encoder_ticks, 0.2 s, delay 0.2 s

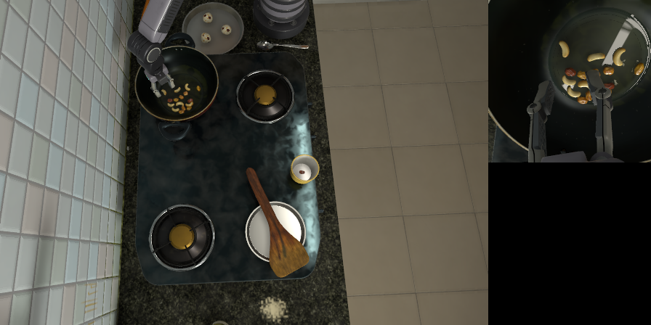R joints 0 52 76 0 52 100, 541 -1 188, 0 0 -100, -99 17 0, 36. Camera 734 486 1083, -20 -18 -96, -68 74 0
2049,2642,2914,2046,2639,3182,36

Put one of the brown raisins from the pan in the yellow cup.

2049,2649,2915,2047,2631,3181,23
